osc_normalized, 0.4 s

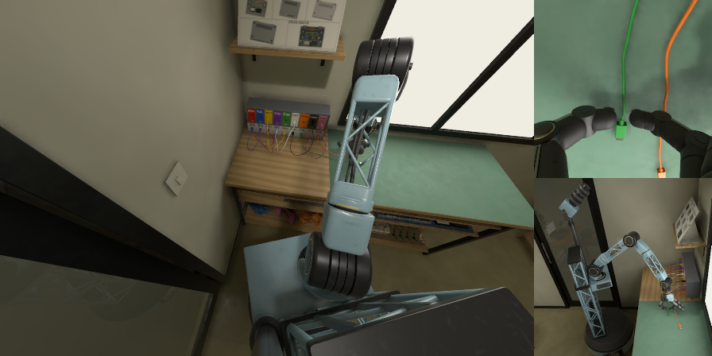R 605 -460 801, -2 -14 -99, 93 -37 4, 14, tips 0 -20 158, 30 125 157, 0 17 160, -30 125 157. Base. Camera 11 188 1625, 56 -12 -82, -21 -98 0

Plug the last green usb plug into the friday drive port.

[-0.017, -0.046, -0.040, 0.001, 0.000, -0.055, 0.82, 0.000, 0.000, 0.000, 0.000, 0.000, 0.000, 0.000, 0.000, 0.000, 0.000, 0.000, 0.000, 0.000, 0.000, 0.000]
